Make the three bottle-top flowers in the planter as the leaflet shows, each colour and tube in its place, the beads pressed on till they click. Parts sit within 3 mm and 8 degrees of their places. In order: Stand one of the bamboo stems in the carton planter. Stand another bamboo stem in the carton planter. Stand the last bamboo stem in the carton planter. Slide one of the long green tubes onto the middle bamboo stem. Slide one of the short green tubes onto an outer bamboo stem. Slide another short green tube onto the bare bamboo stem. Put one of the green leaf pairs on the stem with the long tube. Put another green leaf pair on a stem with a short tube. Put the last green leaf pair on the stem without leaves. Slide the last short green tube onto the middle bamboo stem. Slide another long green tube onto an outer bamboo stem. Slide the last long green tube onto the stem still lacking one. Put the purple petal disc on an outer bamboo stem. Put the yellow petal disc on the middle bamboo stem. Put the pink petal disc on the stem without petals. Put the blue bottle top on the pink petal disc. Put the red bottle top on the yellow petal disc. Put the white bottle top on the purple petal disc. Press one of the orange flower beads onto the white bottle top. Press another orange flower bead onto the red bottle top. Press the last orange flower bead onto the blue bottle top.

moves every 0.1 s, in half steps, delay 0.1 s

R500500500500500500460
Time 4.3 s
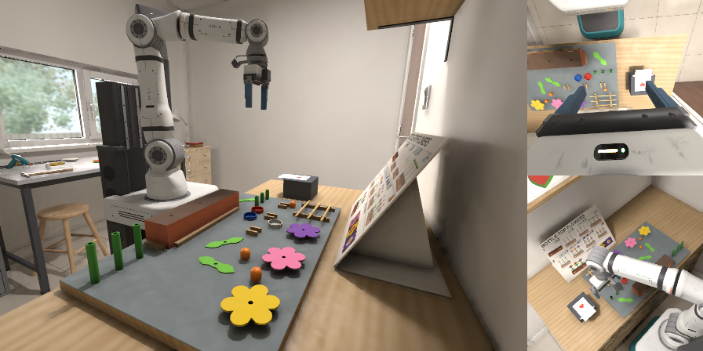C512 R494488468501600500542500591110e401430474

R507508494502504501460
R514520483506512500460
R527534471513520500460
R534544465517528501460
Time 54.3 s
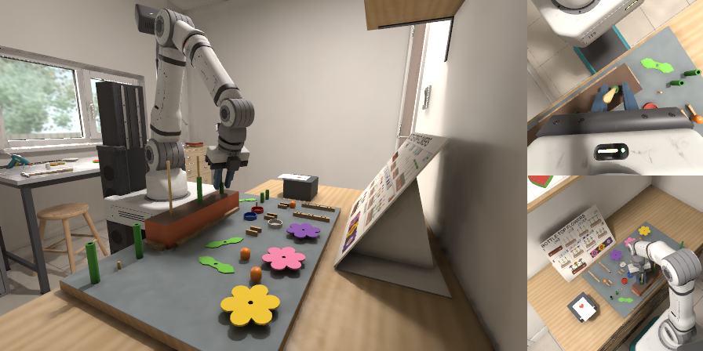C512 R469548426476591534582500557024e431434453

R505494494
R515482479
R520462469
R517436474
R511412488
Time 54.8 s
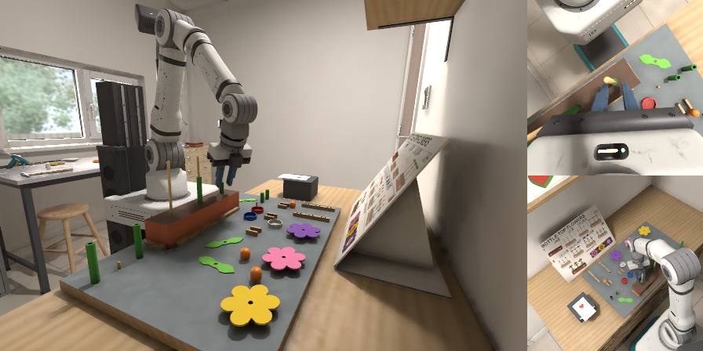C512 R471544422476591534582500557024e432434453

R509400502
R514396511
R521396521
R530402531
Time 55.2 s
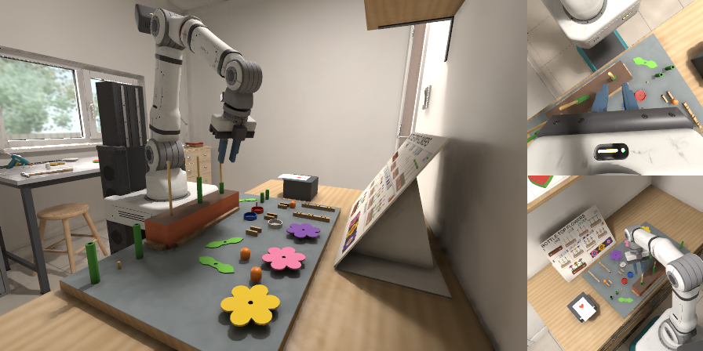C512 R474524422477591534582500557024e426432459

R544414543
R558436556
R568464568
R571500571
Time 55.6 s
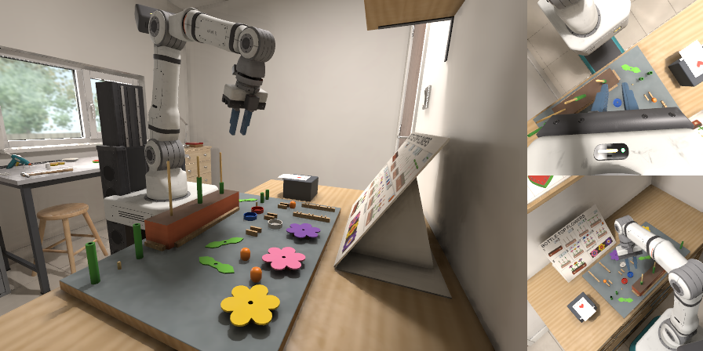C512 R482507430476591534582500557024e424431463

R565538564
R553572551
R535592535
R524604524
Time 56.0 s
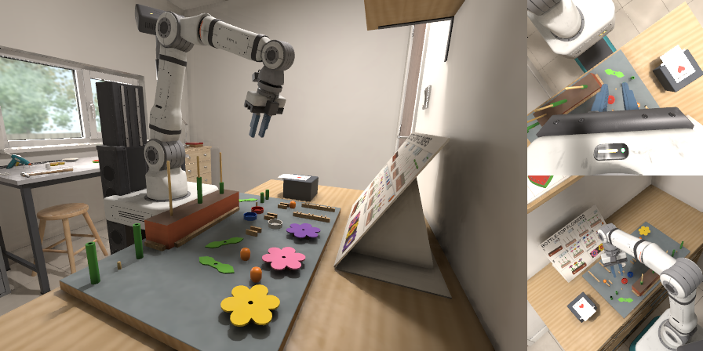C512 R495512443476591534582501557024e430432463

R515608516
R509608510
R506602505
R503590503
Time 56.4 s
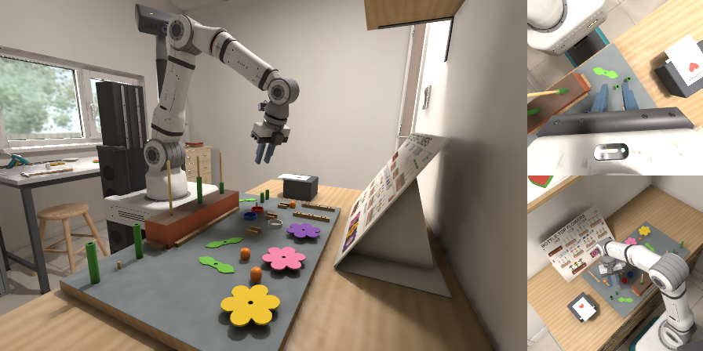C512 R499534447476591534582500557024e440435460

R501572502
R500550500
R499530498
R500514500
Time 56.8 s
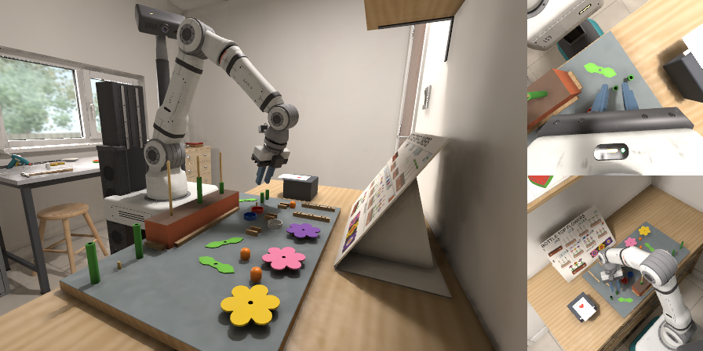C512 R500550447476591534582500557024e448438456

R500504500
hold
hold
R500518500
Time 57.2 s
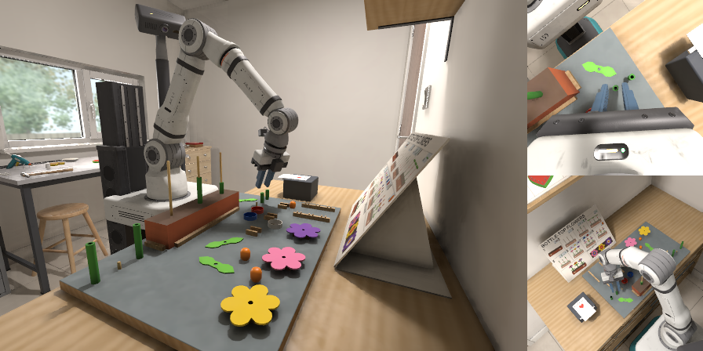C512 R500552447476591534582500557024e449439456

R498534501
R500542500
R500538500
R500526500
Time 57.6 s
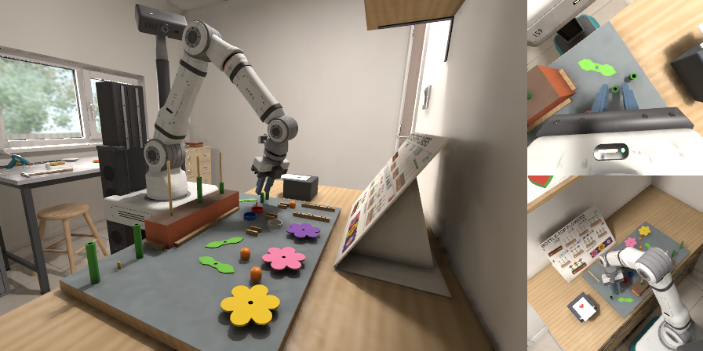C512 R500559447476591534582500557024e452441454

R500514500
R500504500
hold
R500500500500500500484
hold
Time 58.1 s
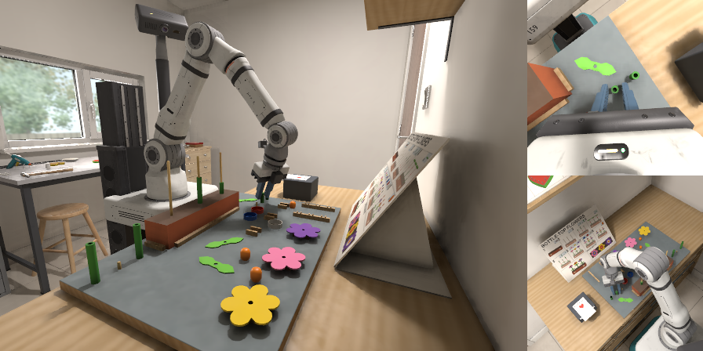C512 R500561447476591534582500557024e454442453

hold
hold
hold
R500500500500500500495
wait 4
R500472500
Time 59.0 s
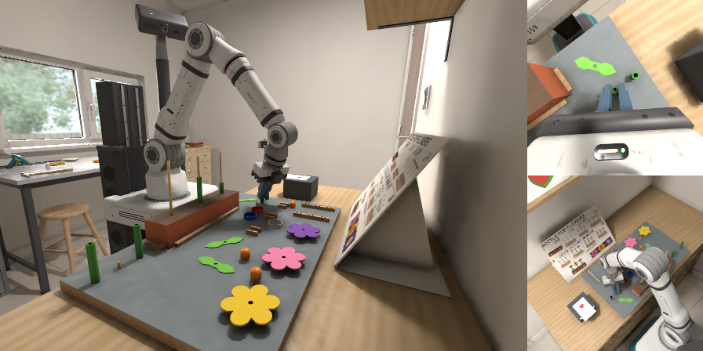C512 R500561447476591534582500557011e454442453

R500442500
R497414497
R493406490
R477414463
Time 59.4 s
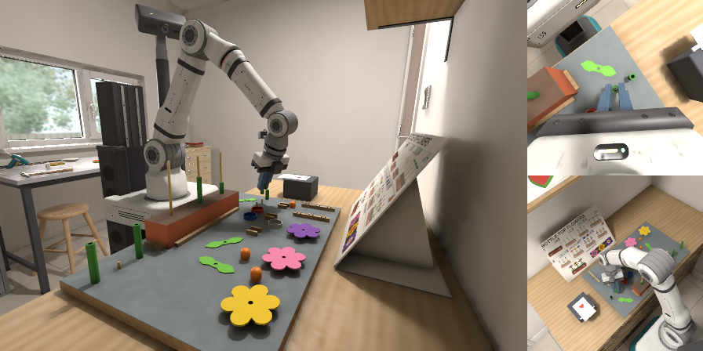C512 R500551447477591534582500557011e448439456

R456430436
R444446416
R439456412
R438462410
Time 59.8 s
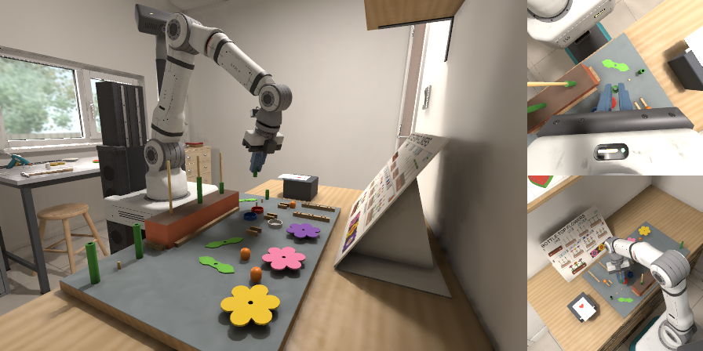C512 R492536435477591535583499556011e438435456

R437464408
R437464408
R437464408
R437464406
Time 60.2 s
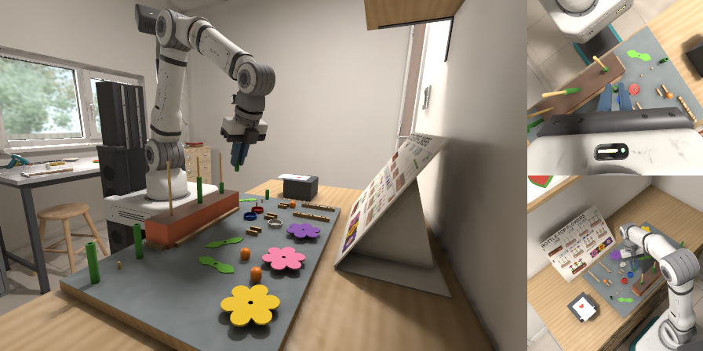C512 R479528417477591535583500556011e432434453

R437464406
R437466408
R437466408
R440466409
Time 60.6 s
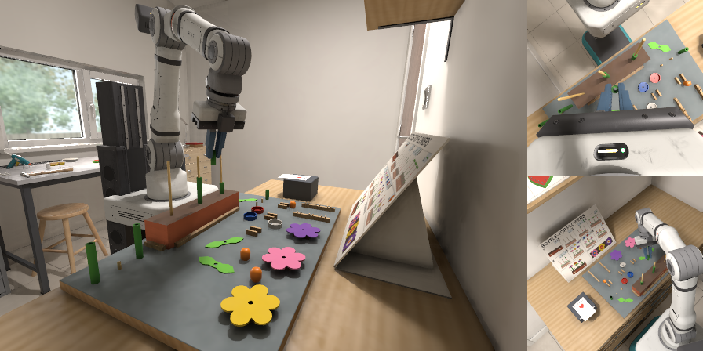C512 R467520398477591535583500556011e429434447

R442468415
R449478432
R457488452
R471496479
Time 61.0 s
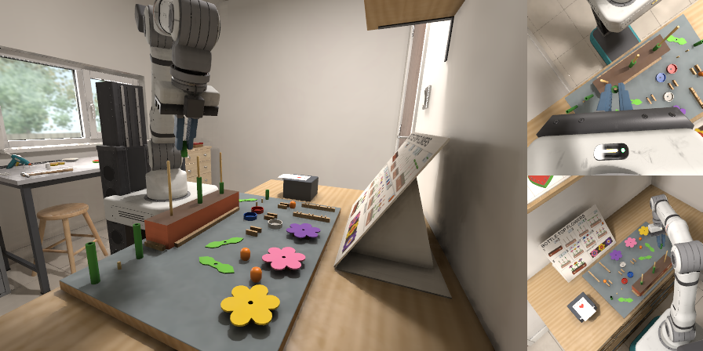C512 R455514381477591535583500556011e427436440

R484502496
R495504504
hold
hold
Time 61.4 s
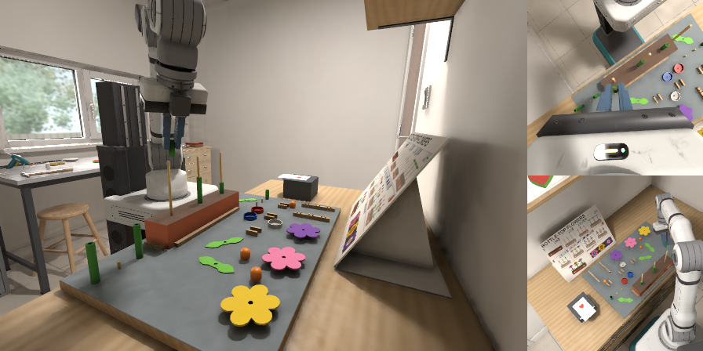C512 R451513378476591534582501557011e426437439

hold
R492502509
R484506515
R480508518
R484508515
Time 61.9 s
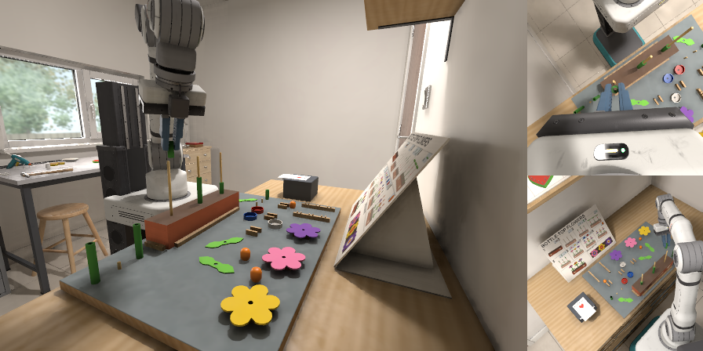C512 R449514380476591534582500557011e425436441

R492510507
R497510503
R500510500
R500510500
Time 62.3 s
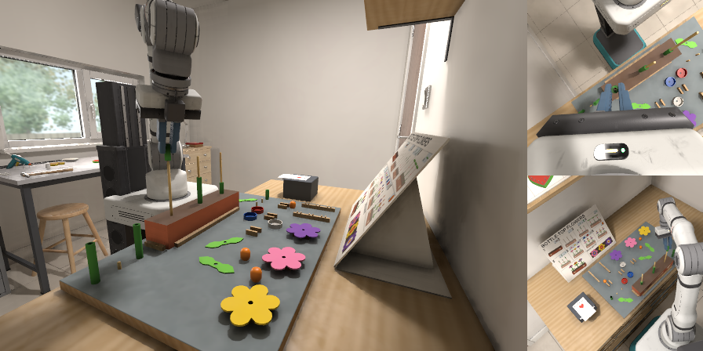C512 R447516382476591534582500557011e424435442

hold
hold
hold
R501520498
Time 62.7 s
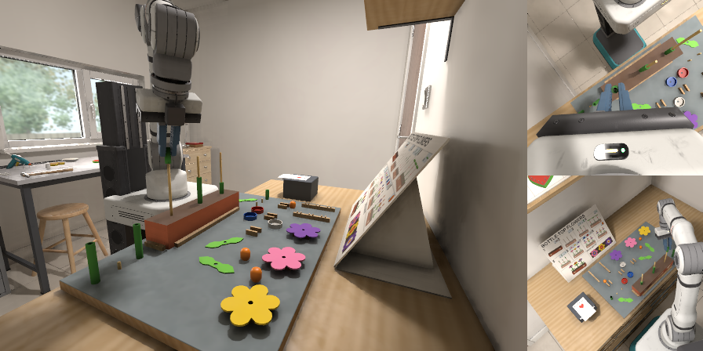C512 R447518382476591534582500557011e424435442

R501542496
R501566496
R501578496
R499588498
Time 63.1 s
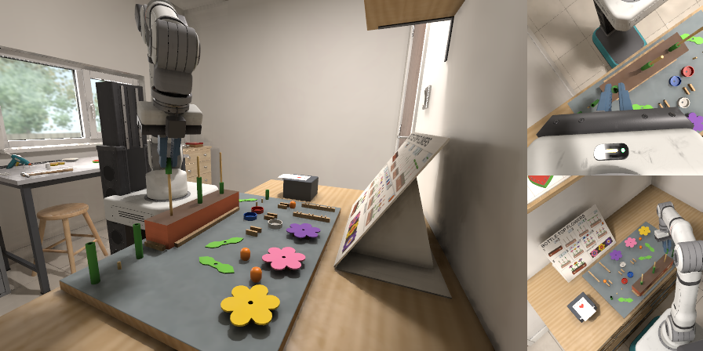C512 R447525381476591534582500557011e426437439

R500588500
R500574500
R500554500
R500534500
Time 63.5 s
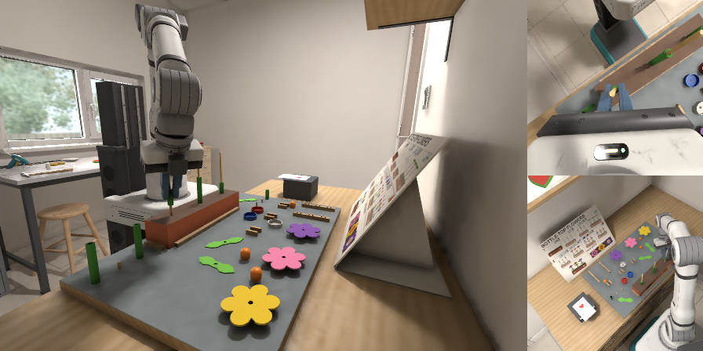C512 R447543381476591534582500557011e429440432

R500518500
R500508500
hold
hold
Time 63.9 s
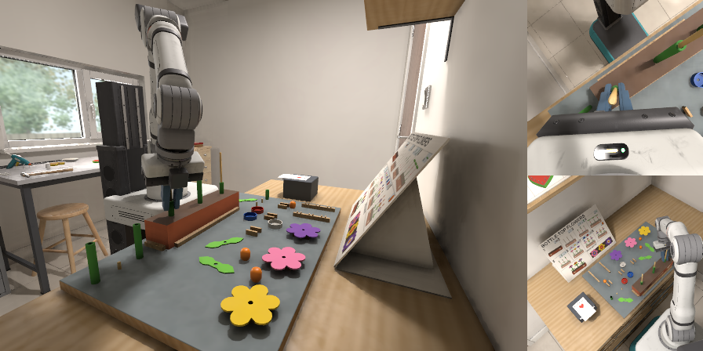C512 R447548381476591534582500557011e430441430

R500500500
hold
hold
hold
R500500500500500500513
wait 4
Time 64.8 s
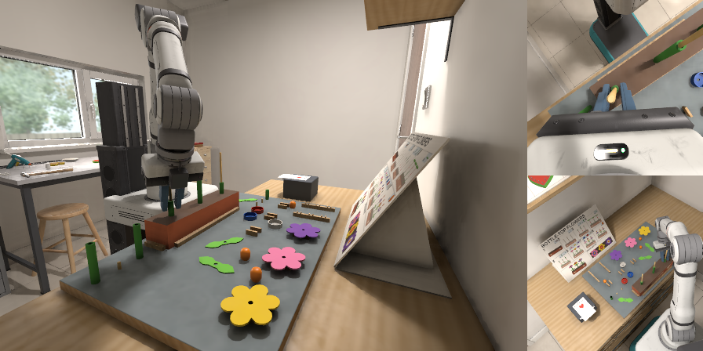C512 R448548381476591534582500557023e430441430

hold
R505494494
R515482479
R529480462497496497500
R547494449490488488500
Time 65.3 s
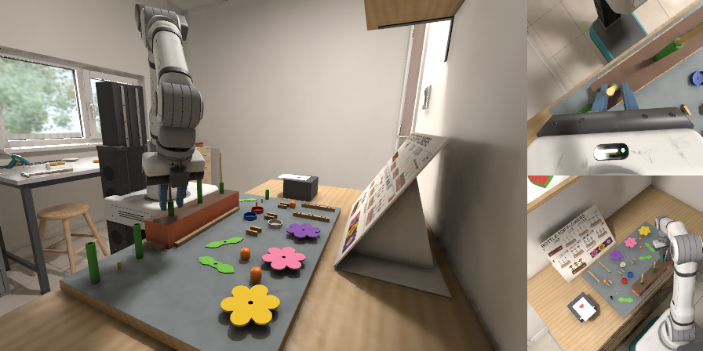C512 R449546379476591534582500557024e430442429

R558510443482480482508
R563520444480476481500
R562526448480474481500
R560528449479474479500
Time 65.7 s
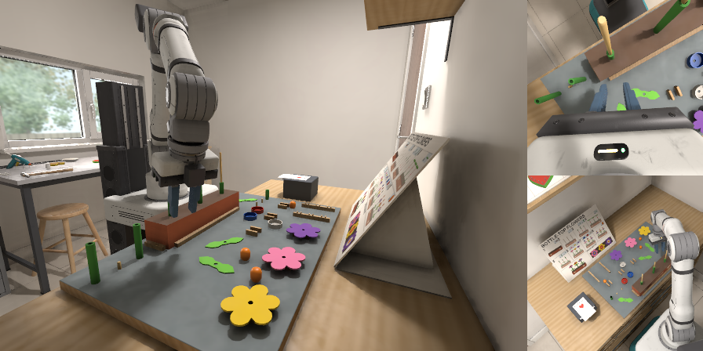C512 R460547368482596522575499566032e434444426

R558526450479476479500
R557526452479478479500
R550528458482480482500
R538528468487484485500
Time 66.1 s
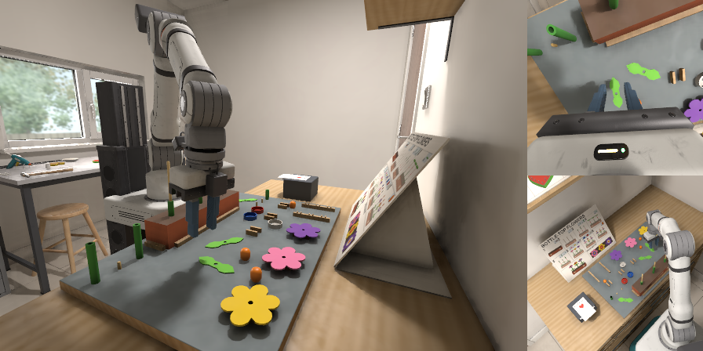C512 R472552358493600507562499578032e437447424

R525526480491488490500
R512520490
R504512499
hold
